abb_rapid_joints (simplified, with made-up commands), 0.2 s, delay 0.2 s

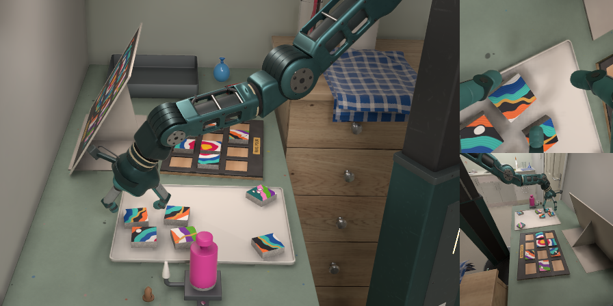R joints -83 42 41 -21 -54 163, 253 527 66, 51 -21 -84, 6 -96 28, 86, tips 0 -52 153, 44 25 152, -44 26 153. Torso joints 783. Base. Camera -825 1038 850, 71 -50 -50, -55 -83 5
MoveAbsJ [-83.2,42.0,40.8,-21.1,-53.6,163.1], v10, fine, tool0;
g_MoveTo 86.1;
Set_thumb [0.0,-51.6,152.7];
Set_index [44.2,25.5,152.3];
Set_middle [-44.5,25.7,152.5];
Set_torso [782.6];
Set_base [0.0,0.0,0.0];

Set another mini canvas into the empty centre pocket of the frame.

MoveAbsJ [-83.3,42.1,40.4,-20.7,-52.9,162.9], v10, fine, tool0;
g_MoveTo 86.4;
Set_thumb [0.0,-52.2,152.7];
Set_index [44.5,25.6,152.3];
Set_middle [-44.7,25.5,152.5];
Set_torso [779.6];
Set_base [0.1,0.0,0.0];
